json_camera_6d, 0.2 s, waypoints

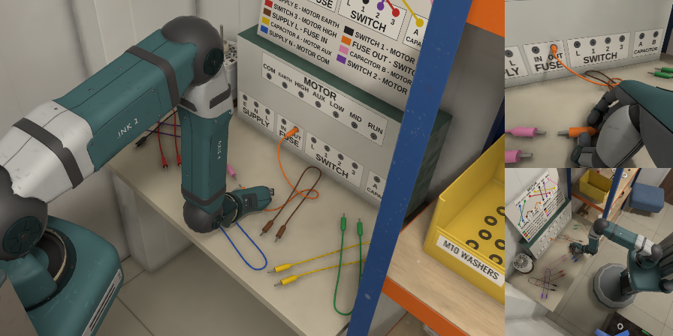R -9 64 1254, -13 3 99, 99 -11 13, 8, tips 18 30 106, 18 63 108, 7 43 70. Base. Camera 1717, 1 -72 -70
{"arm": {"position": [-0.009, 0.064, 1.254], "rotation": [-0.114, -0.993, 0.012, 0.986, -0.112, 0.127], "gripper": 0.008, "thumb": [0.018, 0.030, 0.106], "index": [0.018, 0.063, 0.108], "middle": [0.007, 0.043, 0.070]}, "base": [0.000, 0.000, 0.000]}

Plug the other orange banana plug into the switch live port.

{"arm": {"position": [-0.009, 0.061, 1.252], "rotation": [-0.114, -0.993, 0.012, 0.986, -0.112, 0.127], "gripper": 0.009, "thumb": [0.018, 0.030, 0.106], "index": [0.018, 0.064, 0.108], "middle": [0.007, 0.044, 0.073]}, "base": [0.001, 0.000, 0.000]}
